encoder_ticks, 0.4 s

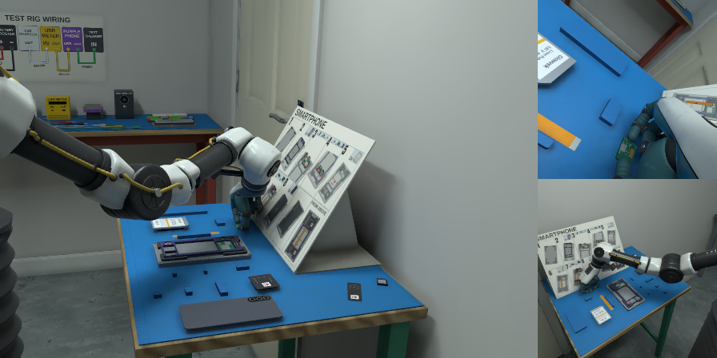R joints 50 15 54 38 -77 -49, 646 -303 -2, 0 0 -100, 77 64 0, 13, tips 18 26 107, 17 66 108, 6 43 67, -10 40 60, -21 40 54. Torso joints 321. Base. Camera -452 -801 480, 89 35 -28, 38 -93 4
2616,2223,2664,2481,1174,1488,13,18,26,107,17,66,108,6,43,67,-10,40,60,-21,40,54,321,0,0,2048

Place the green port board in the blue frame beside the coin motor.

2607,2227,2707,2482,1145,1511,0,18,32,104,19,58,105,6,43,63,-10,41,57,-21,41,52,321,0,0,2048
